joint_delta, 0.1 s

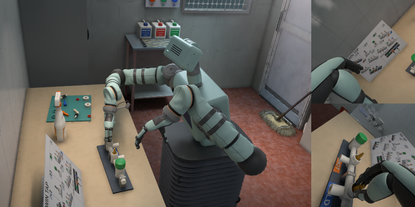R joints 83 46 -56 113 95 -77 36, 493 7 100, 0 0 -100, 39 92 0, 10, tips 12 28 105, 20 50 105, 6 52 106. L joints -10 101 71 119 137 -113 76, 406 365 329, -1 0 -100, -100 0 1, 81, tips 13 10 103, 18 -89 104, 3 -90 105. Torso joints 127. Base. Camera 676 1163 973, -28 -82 -50, -96 27 8

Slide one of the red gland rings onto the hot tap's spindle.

R500500500500500500500511t500494500i500507500m500505500 B500500500
